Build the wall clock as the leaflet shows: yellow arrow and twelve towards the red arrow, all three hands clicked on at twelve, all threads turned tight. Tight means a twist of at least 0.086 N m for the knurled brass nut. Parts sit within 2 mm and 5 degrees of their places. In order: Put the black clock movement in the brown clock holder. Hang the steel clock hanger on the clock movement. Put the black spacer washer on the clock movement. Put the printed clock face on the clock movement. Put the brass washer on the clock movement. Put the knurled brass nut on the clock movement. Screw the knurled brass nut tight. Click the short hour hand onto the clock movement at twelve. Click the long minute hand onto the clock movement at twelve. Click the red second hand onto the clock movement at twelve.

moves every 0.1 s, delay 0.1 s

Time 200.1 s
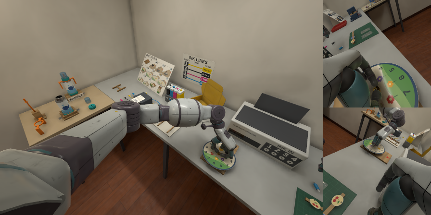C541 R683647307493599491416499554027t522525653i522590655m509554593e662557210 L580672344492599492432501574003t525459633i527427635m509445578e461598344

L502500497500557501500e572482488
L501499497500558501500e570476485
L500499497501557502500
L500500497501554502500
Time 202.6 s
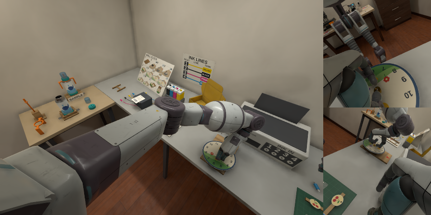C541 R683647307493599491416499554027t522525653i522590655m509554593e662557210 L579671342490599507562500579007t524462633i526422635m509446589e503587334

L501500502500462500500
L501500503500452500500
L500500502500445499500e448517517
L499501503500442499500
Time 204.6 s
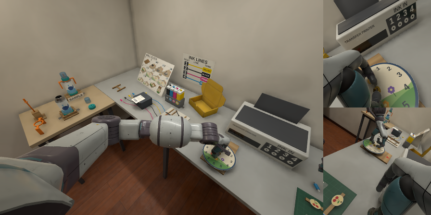C541 R683647307493599491416499554027t522525653i522590655m509554593e662557210 L579671344509599490433499425008t524462633i526421635m509445592e441618333

L499500497502445501500
L500498497502447502500e551529470
L500500496502454502500
L500500497502463502500
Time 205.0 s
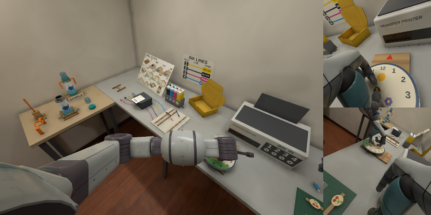C541 R683647307493599491416499554027t522525653i522590655m509554593e662557210 L578671344514599498502498400008t524462633i526421635m509445592e458631320

L500500498502477502500e529507487
L500500499501490502500
hold
hold
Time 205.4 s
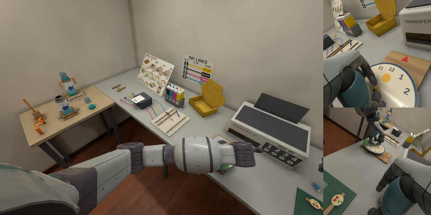C541 R683647307493599491416499554027t522525653i522590655m509554593e661557210 L578671343513599503529499404008t524462633i526421635m509445592e465633317

hold
hold
L500500500500501500500t500498500i501503500
L500500500500502500500t500495500i501505500
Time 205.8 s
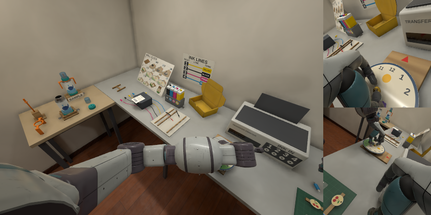C541 R683647307493599491416499554027t522525653i522590655m509554593e662557210 L578671343512599503530500404008t524462633i526421635m509445592e466633317

L500500500500502500500i501505500
L500500500500503500500i500505500
L500500500500504500500t500503500i500505500
L500500500500505500500t500500499i500502499
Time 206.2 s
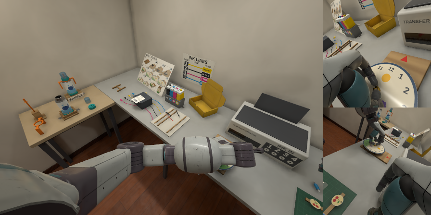C541 R683647307493599491416499554027t522525653i522590655m509554593e662557210 L578671343512599503527500404002t524458633i527426636m509445592e465633318

L500501500500506500500t501496497i501503497m500500497
L500501500500510500500t501492497i501505496m500501496
L500500501500520500500t500493497i501505497m500500496
L500500502500531500500t500493498i501507497m500500496e467484521
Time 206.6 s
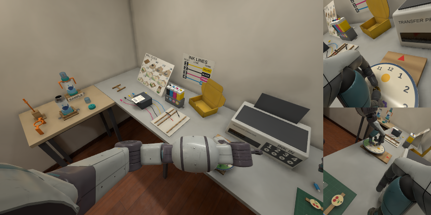C541 R683647307493599491416499554027t522525653i522590655m509554593e662557210 L578671343512599502517500402002t525459633i527427635m509446590e462632319

L501501503500543499500m500500496
L501501503499551499500m500500496e453470530
L501502503498555499500m500500496
L501502503498555499500e466460530
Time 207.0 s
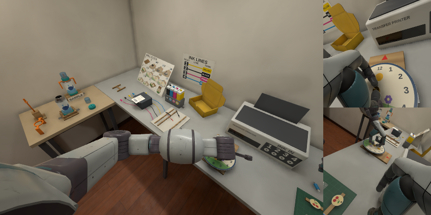C541 R683646307493599491416499554027t522525653i522590655m509554593e662557210 L579671344510599495454500411002t523459633i527427635m509446584e444619332

L502502502498550498500m500500496
L502502502498544498500
L502502501498540499500e499465521
L501502502499537499500t502493497m500499498
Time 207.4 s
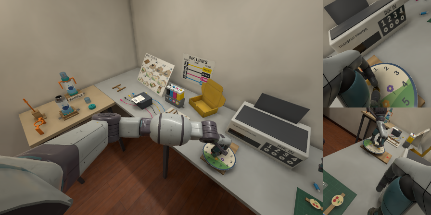C541 R683647307493599491416499554027t522525653i522590655m509554593e662557210 L579671344505599490411499454002t523459633i527428635m509445580e439608340

L502502501499535499500e513470516
L502501501499534499500
L502501501499534500500e522486507
L502501501499535500500
